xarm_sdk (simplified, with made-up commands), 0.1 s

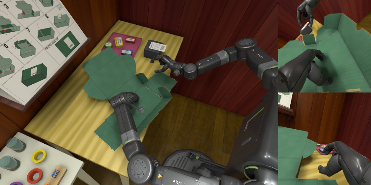R 593 -258 111, 66 24 -71, 73 -41 55, 47, tips 15 18 124, 23 79 125, 6 80 125, -10 40 66, -21 39 59. L 568 8 17, 4 0 -100, -15 99 -1, 68, tips 15 -4 124, 23 -88 125, 6 -86 125, -10 -41 65, -21 -39 59. Base. Camera 276 413 852, 31 -50 -81, -82 -57 4
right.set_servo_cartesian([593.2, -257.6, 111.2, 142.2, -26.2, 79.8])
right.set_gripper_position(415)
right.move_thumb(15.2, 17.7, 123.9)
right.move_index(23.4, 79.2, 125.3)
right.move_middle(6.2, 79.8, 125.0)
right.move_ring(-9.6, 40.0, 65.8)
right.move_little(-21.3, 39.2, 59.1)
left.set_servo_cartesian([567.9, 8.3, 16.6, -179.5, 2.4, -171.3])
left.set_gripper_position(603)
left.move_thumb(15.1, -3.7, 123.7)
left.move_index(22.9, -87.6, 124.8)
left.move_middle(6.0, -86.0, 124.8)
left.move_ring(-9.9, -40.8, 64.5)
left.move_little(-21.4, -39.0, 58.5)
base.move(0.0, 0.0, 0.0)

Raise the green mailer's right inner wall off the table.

right.set_servo_cartesian([565.1, -266.2, 107.5, 139.4, -20.3, 88.5])
right.set_gripper_position(368)
right.move_thumb(15.2, 18.7, 123.9)
right.move_index(23.4, 74.3, 125.3)
right.move_middle(6.2, 75.7, 124.8)
right.move_ring(-10.6, 40.0, 66.3)
right.move_little(-21.3, 39.2, 60.1)
left.set_servo_cartesian([565.5, 10.4, 1.5, -179.0, 2.1, -171.4])
left.set_gripper_position(467)
left.move_thumb(14.9, -8.3, 123.9)
left.move_index(23.7, -86.0, 125.2)
left.move_middle(6.0, -86.2, 124.8)
left.move_little(-20.9, -39.2, 58.4)
base.move(0.1, 0.2, 0.0)
